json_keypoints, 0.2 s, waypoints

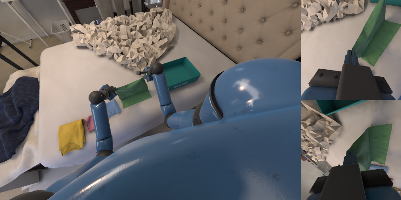R 584 -237 197, 56 11 -82, -83 14 -54, 2. L 580 14 194, 59 -39 -70, -80 -35 -48, 2. Base. Camera 88 -29 809, 42 -22 -88, -45 -89 0
{"right": {"points": [517.1, -250.2, 295.8, 593.0, -238.2, 203.0, 575.2, -235.2, 191.3]}, "left": {"points": [508.4, 61.7, 278.7, 570.9, 10.6, 189.2, 588.3, 18.1, 199.7]}, "base": [0.0, 0.0, 0.000]}

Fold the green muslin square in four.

{"right": {"points": [537.7, -249.5, 281.1, 610.0, -237.7, 185.5, 593.1, -235.0, 175.2]}, "left": {"points": [528.3, 62.4, 264.7, 585.9, 10.8, 172.1, 606.4, 19.5, 183.4]}, "base": [0.0, -0.1, 0.000]}
